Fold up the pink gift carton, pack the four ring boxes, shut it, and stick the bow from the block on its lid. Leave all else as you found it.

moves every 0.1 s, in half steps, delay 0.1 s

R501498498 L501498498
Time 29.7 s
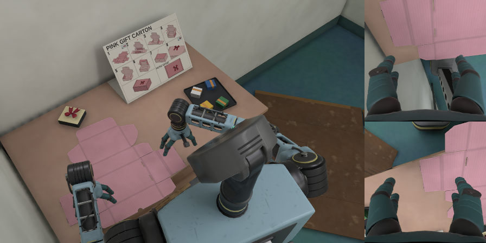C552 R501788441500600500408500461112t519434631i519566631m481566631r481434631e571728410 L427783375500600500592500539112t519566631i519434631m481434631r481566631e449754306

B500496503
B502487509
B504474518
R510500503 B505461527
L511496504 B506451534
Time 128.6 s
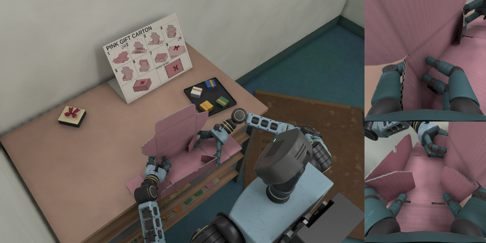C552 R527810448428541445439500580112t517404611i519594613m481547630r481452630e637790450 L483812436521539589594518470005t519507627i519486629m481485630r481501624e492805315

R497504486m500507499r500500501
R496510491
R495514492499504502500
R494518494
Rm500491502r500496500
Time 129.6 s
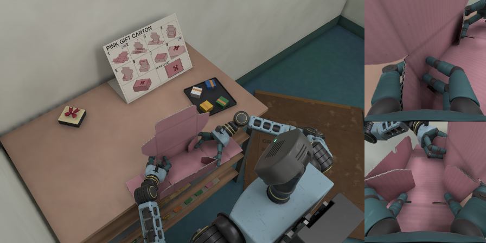C552 R527811447425538446442500581112t518404611i519594613m481549632r481453631e639790449 L483812436521539589594518470006t519508627i519486629m481485630r481501624e492805316

hold
R492518493
R490516501501496498500
R488516509501492498500
R486516515501488498500
R486516520500484500500
R486516524500484500500
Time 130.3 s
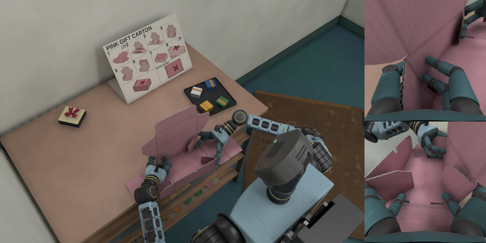C552 R526811448427539444439500580112t518404611i519594613m481544632r481449632e637790449 L483812436521539590594518470006t519508627i519486629m481485630r481501624e492806316

R486516524500484500500r500505499 L501518505
R489516519501486498500r500505499
R492516509
R495516501499498497500r500508500
R498514496499502497500r500510500 Lr500503503
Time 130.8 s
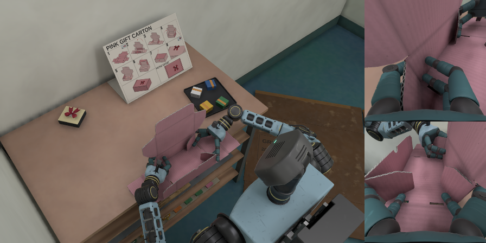C552 R525811451432539438433499574112t518404611i519594613m481543632r481449630e630791451 L483812436520539590594518471003t519507627i519487628m481486629r481501623e493806315

R499514495r500511501
hold
hold
hold
hold
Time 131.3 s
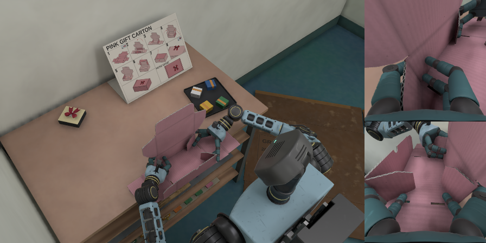C552 R525811451431539439433499574112t518404612i519594613m481545632r481453630e631791451 L483812436520539590594518471003t519507627i519487628m481486629r481501623e493806315

Li500504498m500505498r500501501
Li500499500m500499500r500499500
Lt500502500i500498500m500498500r500502500
Lt500505500i500496500m500496500r500505501
Lt500515502i500490501m500490500r500517505
Lt500519503i500484502m500486501r500529509
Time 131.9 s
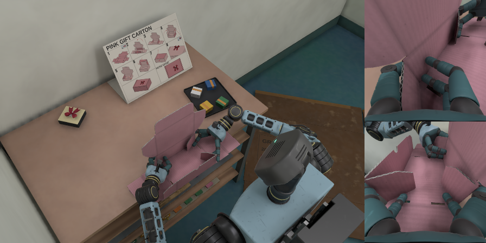C552 R525811451431539438433499574112t518405612i519594613m481545632r481453630e631791451 L483812436520540590594518471008t519508627i519484629m481483630r481500621e493806316

Lt500516503i500482502m500490501r500537510
Li500484501r500543510
Rr500498501 Lt500504501i500488500r500548509
Rr500498502 Lt500502501i500500501r500552508
Rr500499502 L504510498i500507501r500555506
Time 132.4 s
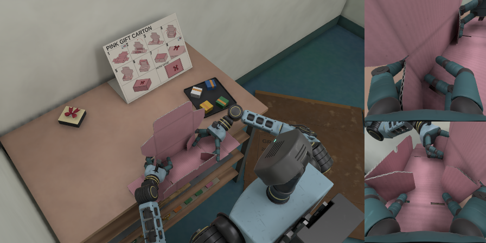C552 R525811451431539438433499574112t518404612i519594613m481545632r481452630e631790451 L482812436519539590594518472047t519527630i519464631m481471631r481507623e493806316

L500496493i500509500r500558503
R495516497 L482488475499502497500r500556501
L456488453498506496500r500549497
L430490430494522494500
L414488413488548488500r500518496
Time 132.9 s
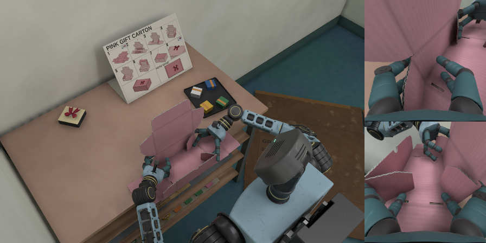C552 R525811451431539438433499574112t518404611i519595613m481542632r481450632e631791451 L480809433521539590594517471042t519529631i519471631m481471631r481549631e491804313

L423484411487562487500r500501500
L447482421488560488500r500480504
L480492420486556492500r500468504
L512508409479560497500r500468503
L524516414479554499500r500477501
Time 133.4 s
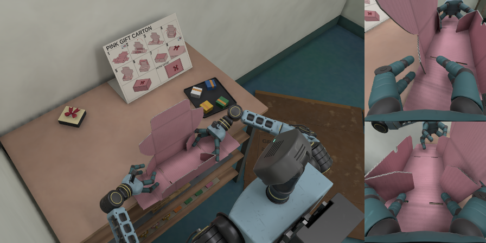C552 R525811451431539439434500575112t518404611i519595613m481542632r481450632e631791451 L468807416551544574580507440041t519529631i519471631m481471631r481552631e479795312

L517514440484538500500
hold
hold
L502502497
L501500498500502500500
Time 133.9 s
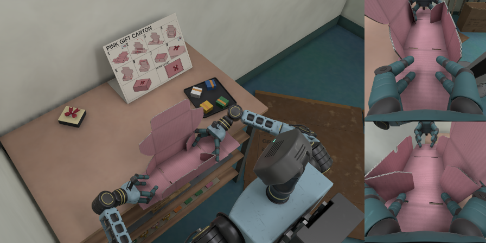C552 R525811451431539439434500575112t518404611i519595613m481542632r481450632e631791451 L472810405567550555563500423041t519529631i519471631m481471631r481530632e476792311

hold
hold
Lt500504500i500496501m500496501r500503500
Lt500521501i500480502m500479502r500520501
Lt500543496i500458496m500458496r500543495
Lt500557485i500444486m500444486r500558485
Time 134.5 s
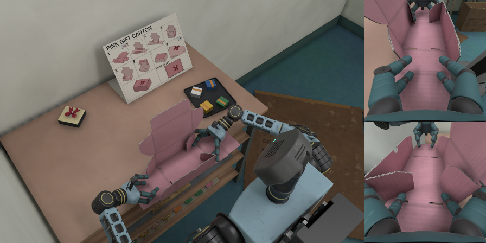C552 R525811451431539439434500575112t518404611i519595613m481542632r481450632e631791451 L472810405568550554563500422061t519539632i519462633m481462633r481538633e476792311

Lt500545482i500450480m500451480r500546483
Lm500468482r500531482
Lt500511491
hold
hold
